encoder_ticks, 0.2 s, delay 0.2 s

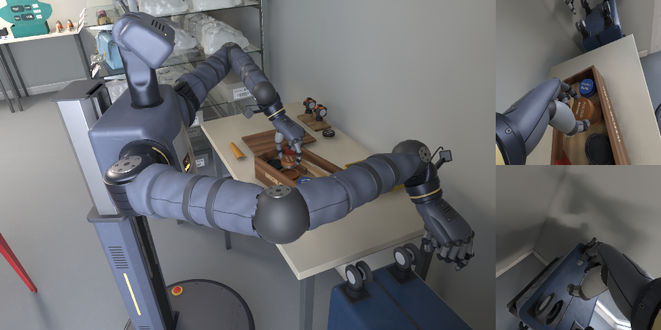R joints 98 30 -99 67 -119 88 -89, 700 -280 147, 0 0 -100, 60 -80 0, 30, tips 15 16 124, 15 78 126, 6 44 74, -10 40 66, -22 39 60. L joints 114 66 -113 138 71 -52 42, 409 159 127, 0 0 -100, -79 62 0, 31, tips 15 -15 124, 15 -77 125, 6 -45 63, -10 -43 56, -22 -42 51. Torso joints 630. Base. Camera 352 -819 727, -7 84 -53, 100 4 -6
3160,2389,927,2808,693,3055,1033,30,15,16,124,15,78,126,6,44,74,-10,40,66,-22,39,60,3340,2793,757,3621,2852,1460,2530,31,15,-15,124,15,-77,125,6,-45,63,-10,-43,56,-22,-42,51,630,0,0,2048

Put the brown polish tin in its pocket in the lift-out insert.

3162,2389,927,2810,694,3057,1033,30,15,16,124,15,78,126,6,44,74,-10,40,66,-21,39,60,3312,2763,718,3608,2795,1474,2561,16,16,-33,121,16,-59,122,6,-45,62,-10,-42,56,-21,-41,52,629,0,0,2048
